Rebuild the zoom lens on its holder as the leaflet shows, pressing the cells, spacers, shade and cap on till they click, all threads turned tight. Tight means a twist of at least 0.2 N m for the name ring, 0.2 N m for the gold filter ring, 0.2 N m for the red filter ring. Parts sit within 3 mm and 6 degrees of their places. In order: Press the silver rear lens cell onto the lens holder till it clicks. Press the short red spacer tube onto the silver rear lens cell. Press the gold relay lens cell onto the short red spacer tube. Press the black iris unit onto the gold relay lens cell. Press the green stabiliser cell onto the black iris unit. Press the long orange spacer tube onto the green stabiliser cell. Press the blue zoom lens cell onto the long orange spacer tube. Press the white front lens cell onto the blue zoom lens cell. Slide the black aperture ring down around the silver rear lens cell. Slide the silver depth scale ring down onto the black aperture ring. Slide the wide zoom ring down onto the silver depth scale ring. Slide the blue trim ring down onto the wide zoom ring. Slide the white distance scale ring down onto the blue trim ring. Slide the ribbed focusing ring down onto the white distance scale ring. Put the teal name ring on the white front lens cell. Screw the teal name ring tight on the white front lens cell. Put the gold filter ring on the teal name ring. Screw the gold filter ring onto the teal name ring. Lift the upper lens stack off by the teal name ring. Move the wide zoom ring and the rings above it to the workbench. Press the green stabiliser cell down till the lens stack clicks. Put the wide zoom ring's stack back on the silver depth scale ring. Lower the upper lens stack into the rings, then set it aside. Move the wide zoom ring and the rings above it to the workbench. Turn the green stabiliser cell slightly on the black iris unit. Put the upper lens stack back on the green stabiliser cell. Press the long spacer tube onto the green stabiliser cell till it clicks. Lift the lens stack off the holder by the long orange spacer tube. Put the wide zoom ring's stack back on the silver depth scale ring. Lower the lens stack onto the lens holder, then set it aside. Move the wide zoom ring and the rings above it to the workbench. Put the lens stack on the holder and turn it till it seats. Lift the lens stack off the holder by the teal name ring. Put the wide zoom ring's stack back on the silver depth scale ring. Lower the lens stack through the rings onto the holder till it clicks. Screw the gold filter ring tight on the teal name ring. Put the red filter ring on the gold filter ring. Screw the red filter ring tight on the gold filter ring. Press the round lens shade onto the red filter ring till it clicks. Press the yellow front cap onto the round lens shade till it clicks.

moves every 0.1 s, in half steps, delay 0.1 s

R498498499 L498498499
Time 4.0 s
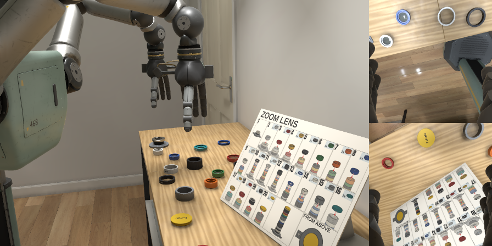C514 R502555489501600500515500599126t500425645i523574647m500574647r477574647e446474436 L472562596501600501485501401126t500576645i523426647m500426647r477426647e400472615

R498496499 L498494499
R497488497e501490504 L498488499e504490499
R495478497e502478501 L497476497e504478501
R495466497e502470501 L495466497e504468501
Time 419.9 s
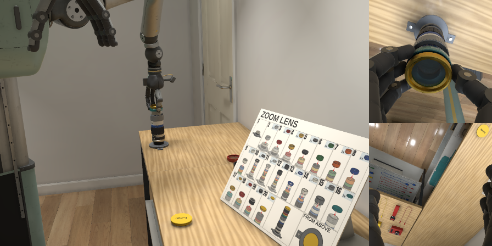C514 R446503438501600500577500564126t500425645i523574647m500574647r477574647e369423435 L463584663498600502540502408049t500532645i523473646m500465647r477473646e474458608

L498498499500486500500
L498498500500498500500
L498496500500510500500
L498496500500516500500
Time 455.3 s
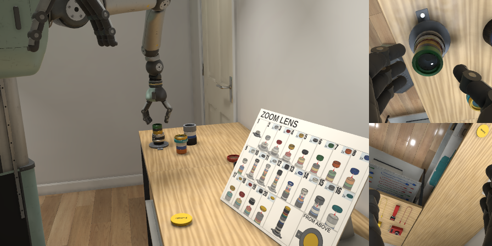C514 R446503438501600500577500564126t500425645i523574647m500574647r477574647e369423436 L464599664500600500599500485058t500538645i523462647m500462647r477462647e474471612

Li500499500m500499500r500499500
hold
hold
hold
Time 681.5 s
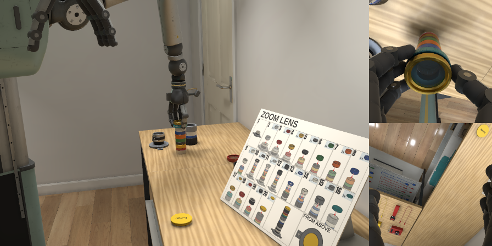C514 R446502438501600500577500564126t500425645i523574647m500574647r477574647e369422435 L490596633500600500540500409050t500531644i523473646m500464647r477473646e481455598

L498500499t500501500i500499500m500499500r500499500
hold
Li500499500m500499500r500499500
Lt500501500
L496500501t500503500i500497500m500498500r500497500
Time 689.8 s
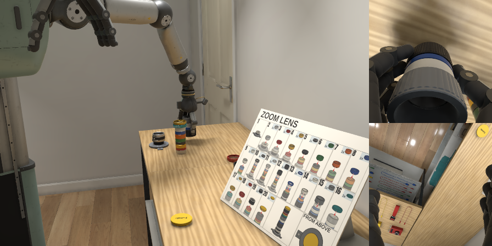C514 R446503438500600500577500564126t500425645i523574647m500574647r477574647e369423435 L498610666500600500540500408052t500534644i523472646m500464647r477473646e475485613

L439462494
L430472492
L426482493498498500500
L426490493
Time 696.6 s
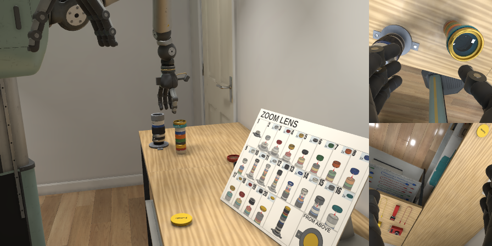C514 R446503438500600500577500564126t500425645i523574647m500574647r477574647e369423435 L481582642500600500540500408073t500545645i523455647m500455647r477455647e480449594

L530522462
L514518480
L503510495
hold
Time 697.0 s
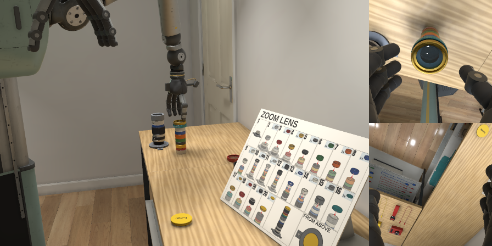C514 R446503438500600500577500564126t500425645i523574647m500574647r477574647e369422435 L489586633500600500540500408073t500546645i523455647m500455647r477455647e482449592

hold
hold
hold
hold
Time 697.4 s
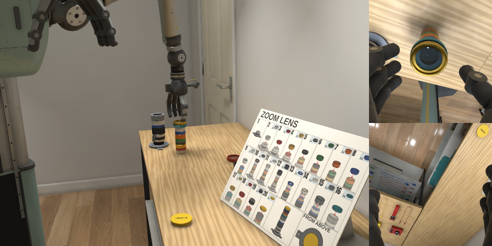C514 R446502438501600500577500564126t500425645i523574647m500574647r477574647e369422435 L489587633500600500540500408073t500546645i523455647m500455647r477455647e482449592

hold
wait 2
L498514500t500499500r500499499
L498528499t500498500i500502500m500502500r500501499
L498532499t500499500i500501500m500501500r500499500
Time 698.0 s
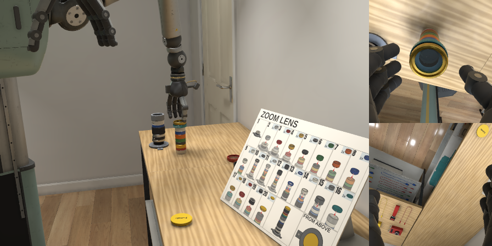C514 R446503438501600500577500564126t500425645i523574647m500574647r477574647e369422435 L489589633500600500540500408073t500546645i523455647m500455647r477454647e482450593

L498526500t500494500i500503500m500503500r500503500
L496520501t500499500i500501500m500501500r500502500
L496512499t500497500i500505500m500504500r500505500
L496504499t500496500i500502500m500502500r500502500
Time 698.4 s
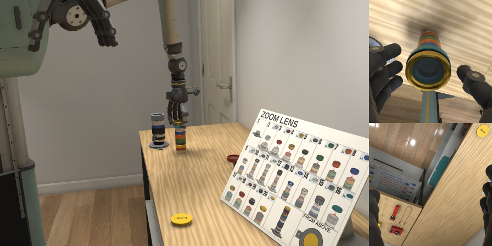C514 R446503438500600500577500564126t500425645i523574647m500574647r477574647e369422435 L489595633500600500540500408068t500543645i523457647m500457647r477456646e482455596

Lt500486499i500507500m500507500r500506500
Lt500498500i500502500m500502500r500502500
L498498500t500497500i500505500m500505500r500505500
Lt500497501i500506500m500506500r500507500
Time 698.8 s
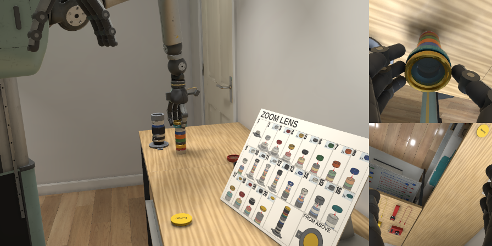C514 R446503438501600500577500564126t500425645i523574647m500574647r477574647e369422435 L489595633500600500540500408057t500536644i523461647m500461647r477460647e482456596

Li500510500m500510500r500510500
Lt500495500i500510500m500499500r500511500
Lt500501500i500505500m500498500r500505500
Lt500499500i500501500m500502500r500501500
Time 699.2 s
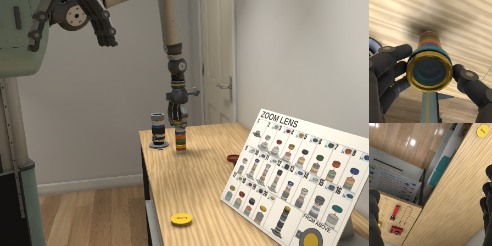C514 R446503438501600500577500564126t500425645i523574647m500574647r477574647e369422435 L489595633500600500540500408054t500535645i523470647m500463647r477471647e482456596

Lt500488498i500505499m500510499r500504499
Lt500477493i500510497m500514497r500509497
Lt500471490i500515496m500517496r500513496
Lm500518496
Lt500473490i500515496m500520496r500513497
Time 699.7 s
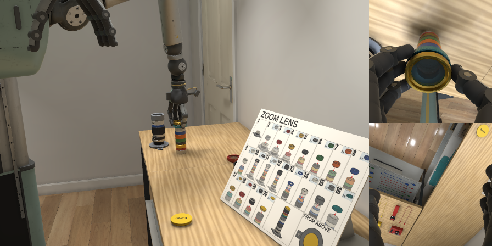C514 R446503438500600500577500564126t500425645i523574647m500574647r477574647e369423435 L489595633500600500540500408050t500531644i523472646m500464647r477473646e482456596

Lt500473491
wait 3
L496490501
L496480501
L498462500
L496444499
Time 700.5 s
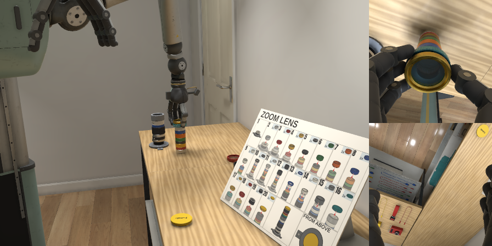C514 R446503438500600500577500564126t500425645i523574647m500574647r477574647e369423435 L489594633500600500540500408050t500531644i523472646m500464647r477473646e482454595

L492426502
L491416504
L486412511
L480408519
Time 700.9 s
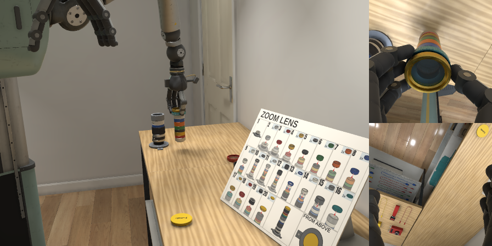C514 R446503438500600500577500564126t500425645i523574647m500574647r477574647e369422435 L489580633500600500540500408050t500531644i523472646m500464647r477473646e481444589

L470414528
L462420540
L454434550
L450448559
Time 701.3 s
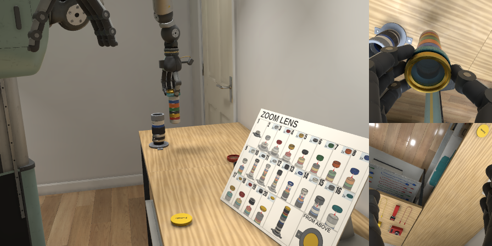C514 R446503438500600500577500564126t500425645i523574647m500574647r477574647e369422435 L484564638500600501539500408050t500531644i523472646m500464647r477473646e477434585

L443466563
L440478566
L443492561
L451502553
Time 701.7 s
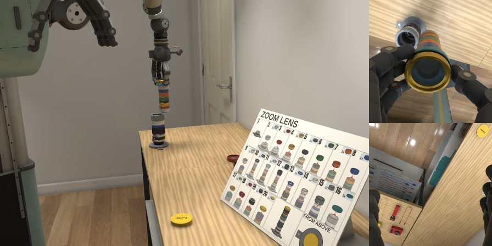C514 R446503438501600500577500564126t500425645i523574647m500574647r477574647e369423435 L472554653500600500539500408050t500531644i523472646m500464647r477473646e473435592

L464506537
L479506524
L488504511
L495502503
